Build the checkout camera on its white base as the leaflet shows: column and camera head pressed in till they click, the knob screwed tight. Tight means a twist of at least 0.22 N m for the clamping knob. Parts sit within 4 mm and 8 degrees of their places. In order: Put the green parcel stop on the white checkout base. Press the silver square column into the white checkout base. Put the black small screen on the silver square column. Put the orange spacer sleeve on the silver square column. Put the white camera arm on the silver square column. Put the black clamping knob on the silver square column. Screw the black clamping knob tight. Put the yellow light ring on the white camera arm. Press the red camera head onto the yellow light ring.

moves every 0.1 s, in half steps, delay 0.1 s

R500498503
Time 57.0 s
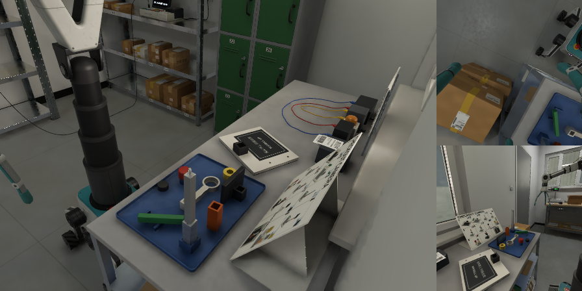C534 R396594344500600500565500576175t500404700i583548700m417548700e316493372

R500496503
Re494514502
Re492522503
Re488532504
Re488538504
Re488542504
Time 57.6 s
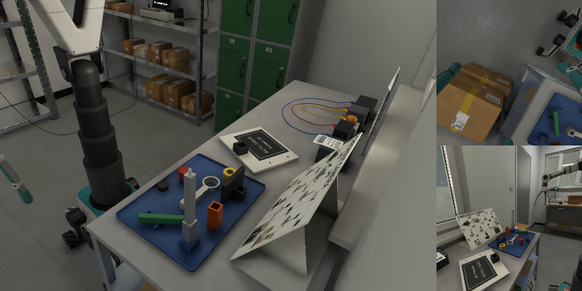C534 R396594344500600500565500576175t500404700i583548700m417548700e316495372

Re489544506
Re489546506
Re491544504
Re492536503
R501498504
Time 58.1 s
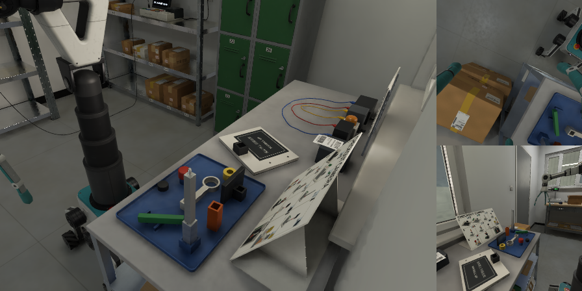C534 R396594344500600500565500576175t500404700i583548700m417548700e314504373

hold
hold
hold
B500503500
B500510500
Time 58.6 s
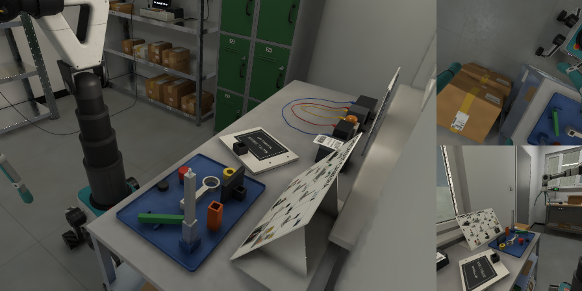C534 R396594344500600500565500576175t500404700i583548700m417548700e314506373

R501496504 B500521500
B500533501
B500544501
B500553501
B500559501
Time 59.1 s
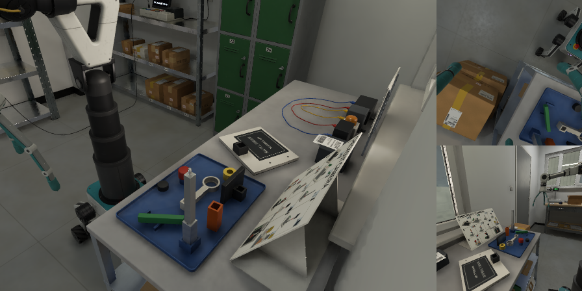C534 R406595356500600501565499576175t500404700i583548700m417548700e323505383

B500564502
B500567502
B500568502
B500567501
B500564501
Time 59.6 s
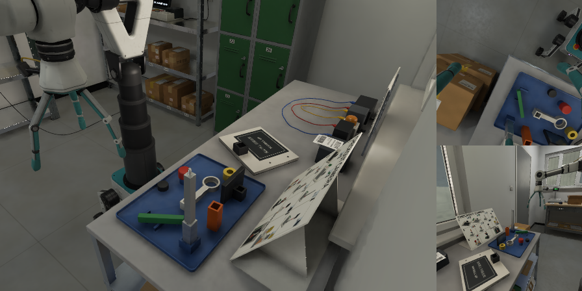C534 R431594383500600500564500577175t500404700i583548700m417548700e345505408

B500560501
B500554502
B500546502
B500536501
B500525500
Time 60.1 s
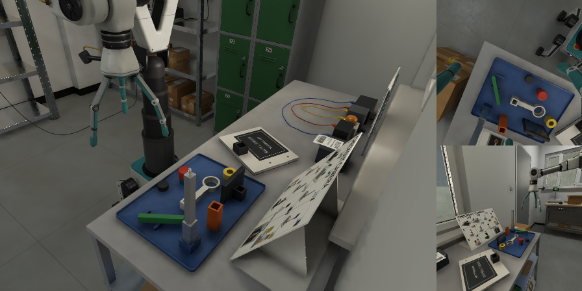C534 R451594406500600500564500577175t500404700i583548700m417548700e367506434

B500513500
hold
hold
hold
hold
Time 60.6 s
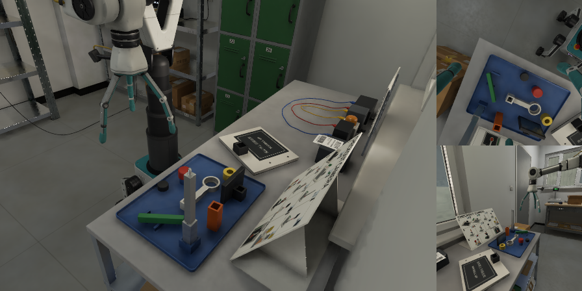C534 R452595408500600500564500577175t500404700i583548700m417548700e369507436

hold
hold
hold
hold
hold
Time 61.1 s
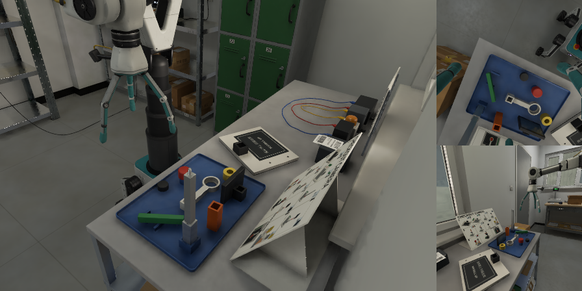C534 R453594408500600500564500577175t500404700i583548700m417548700e369506436

hold
R503510498t500505500i495497500m505497500
R507520492t500511500i491495500m509495500
R507520492t500512500i490494500m510494500
Rt500511500i491495500m509495500
Rt500511500i490495500m510495500
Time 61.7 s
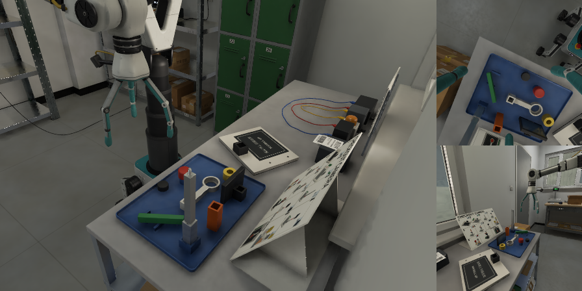C534 R453598407500600500564500577154t500417700i572542700m428542700e371505436

Rt500511500i491495500m509495500
Rt500511500i491494500m509494500
Rt500511500i491494500m509494500
Rt500511500i490494500m510494500
Rt500511500i490495500m510495500
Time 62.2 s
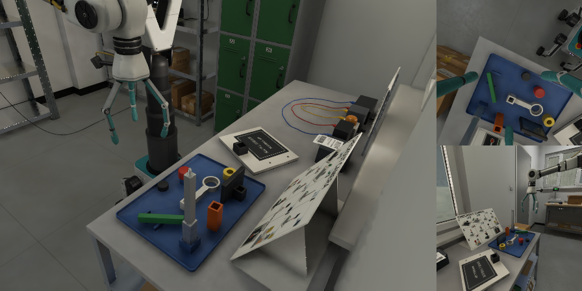C534 R453598407500600500564500577117t500436700i557532700m443532700e371505436

R500496507t500511500i490495500m510495500
R501494509t500511500i490494500m510494500
Rt500512500i490494500m510494500
R501496504t500512500i490494500m510494500
Rt500512500i490494500m510494500
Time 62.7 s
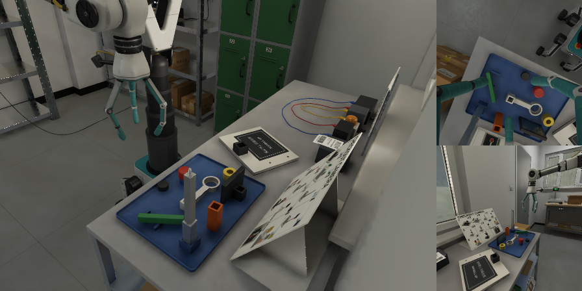C534 R454597407500600500564500577079t500456700i540523700m460523700e371505436

Rt500512500i489494500m511494500
Rt500512500i489494500m511494500
Rt500506500i495497500m505497500
Rt500504500i495497500m505497500
Rt500506498i493496498m507496498
